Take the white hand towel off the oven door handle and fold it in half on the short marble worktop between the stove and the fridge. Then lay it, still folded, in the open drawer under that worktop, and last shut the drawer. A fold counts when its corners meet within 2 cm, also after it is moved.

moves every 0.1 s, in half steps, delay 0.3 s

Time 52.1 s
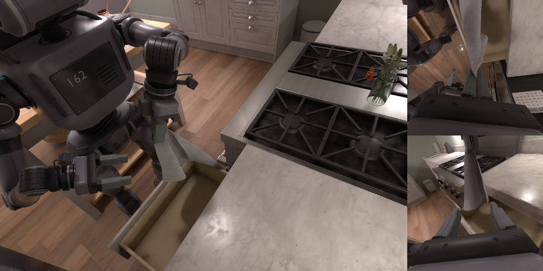C548 R432629339587537532535500406068e329652338 L461606345471594482554500416005e468582421

hold
hold
hold
hold
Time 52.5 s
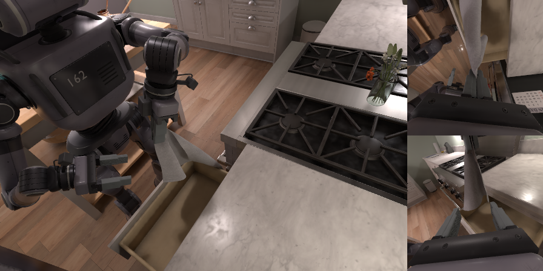C548 R432629339587537532535500406068e329652338 L461606345471594482554500416005e468582421

hold
hold
hold
hold
hold
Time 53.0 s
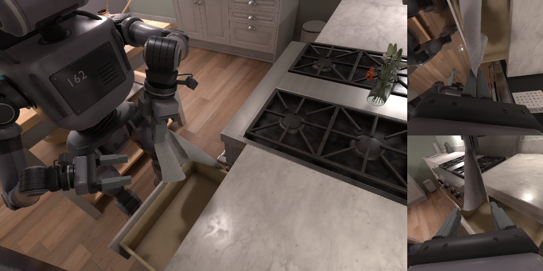C548 R432629339587537532535500406068e329652338 L461606345471594482554500416005e468582421

hold
hold
hold
hold
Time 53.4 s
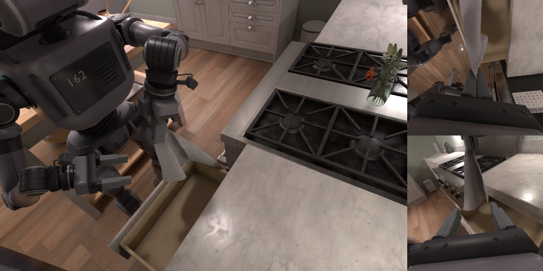C548 R432629339587537532535500406068e329652338 L461606345471594482554500416005e468582421

hold
hold
hold
hold
